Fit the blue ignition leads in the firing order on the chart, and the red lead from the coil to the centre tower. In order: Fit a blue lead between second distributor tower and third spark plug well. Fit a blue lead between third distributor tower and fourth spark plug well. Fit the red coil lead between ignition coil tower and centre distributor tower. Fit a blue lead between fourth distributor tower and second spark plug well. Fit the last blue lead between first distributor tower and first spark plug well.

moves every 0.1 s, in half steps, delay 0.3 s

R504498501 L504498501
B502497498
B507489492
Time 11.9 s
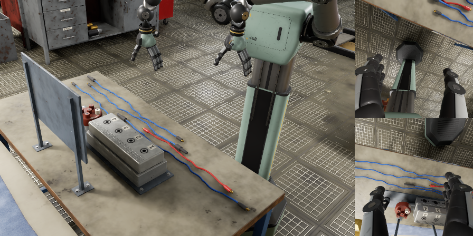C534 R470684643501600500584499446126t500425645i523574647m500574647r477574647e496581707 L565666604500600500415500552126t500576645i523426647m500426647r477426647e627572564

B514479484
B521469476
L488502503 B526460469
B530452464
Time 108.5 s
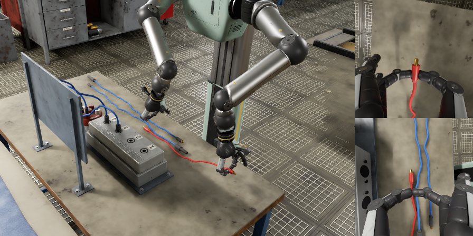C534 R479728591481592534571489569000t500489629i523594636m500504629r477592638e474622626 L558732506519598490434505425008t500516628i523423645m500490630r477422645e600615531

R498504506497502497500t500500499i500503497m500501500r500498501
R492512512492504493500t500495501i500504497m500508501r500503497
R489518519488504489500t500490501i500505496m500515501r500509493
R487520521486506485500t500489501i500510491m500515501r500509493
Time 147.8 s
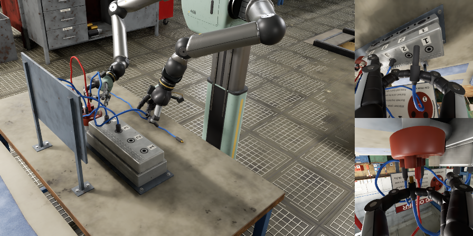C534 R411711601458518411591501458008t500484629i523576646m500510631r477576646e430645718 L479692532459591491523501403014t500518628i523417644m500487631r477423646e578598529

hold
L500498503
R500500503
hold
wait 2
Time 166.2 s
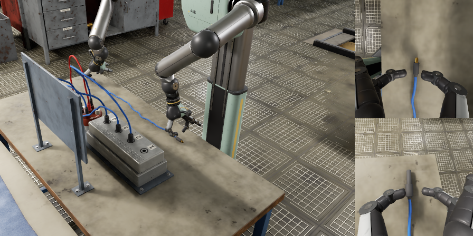C534 R390742718468579552577489563030t500475629i523603629m500523631r477602629e423624722 L512743577523595481425505434027t500523629i523398629m500478631r477398630e529623550

R503510500 L503514500
R504502501
Lt500501502
Rt500500501
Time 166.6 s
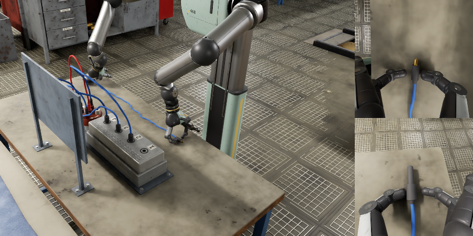C534 R389749718469579553578489562030t500475628i523603629m500523631r477602629e424630720 L512749577523595481425505434026t500522628i523398629m500478631r477398630e530629551

Rt500503501m500498500 Lt500500502m500502500
Rt500506501m500495500 Lt500496502m500505500
R506500500t500505501 L505504504m500505500
Rm500495500 Lt500497501m500505500
Rt500502501m500495500 Lt500498501m500505500
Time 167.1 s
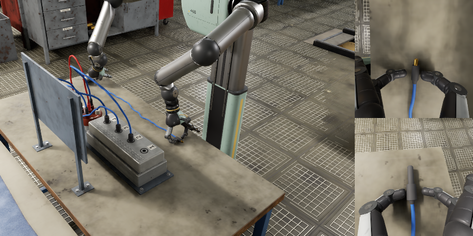C534 R389749717468579552578490562028t500476628i523603629m500522631r477602629e424630720 L512749577523596481425505434025t500522628i523398629m500479631r477398630e530629551

Rt500502501m500495500 Lt500498501m500505500
Rt500503501m500495500 Lm500505500
Rt500499500m500499499 Lt500497501m500505500
Rt500506497i500497503m500488493r500497502 Lt500502501m500501500
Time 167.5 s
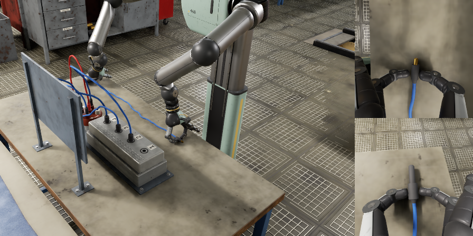C534 R389749717468579552578490562018t500480628i523603629m500516631r477602629e424630720 L511749577523596481425505434016t500519628i523398629m500485631r477398630e530629551

Rt500513492i500494505m500478484r500494505 Lt500495498i500501501m500511494r500501500
R504500501t500518489i500494505m500472479r500494505 Lt500488493i500504504m500521485r500503503
Ri500494505m500474480r500494505 Lt500482489i500507506m500527478r500506505
Rt500519489i500494505m500472480r500494505 Lt500483490i500507506m500525480r500506505
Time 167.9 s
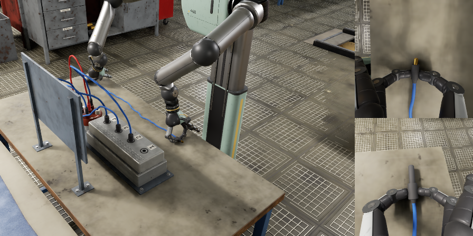C534 R390749717469579552578490562015t500481628i523602630m500513629r477601631e424630720 L512749577523596481425505434012t500518628i523398629m500489631r477398630e530629551

Ri500493505r500493505 Lt500481490i500507505m500526480r500507506
Ri500494504 Li500507505r500507505
Lr500508505
Ri500495503m500472478r500493504 Li500507504m500527479r500507505
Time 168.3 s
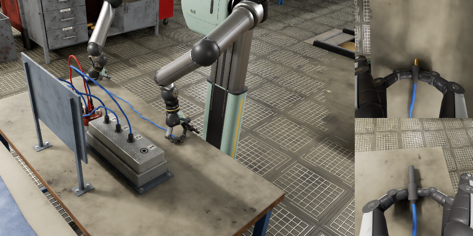C534 R390749717469579552578490562014t500482628i523594636m500513630r477596635e424630720 L512749578523596481425505434008t500516626i523404635m500491629r477403634e530630551

Ri500494503
Li500505503
Ri500495502r500493504 Li500506503
R501498498i500495502 L504500498
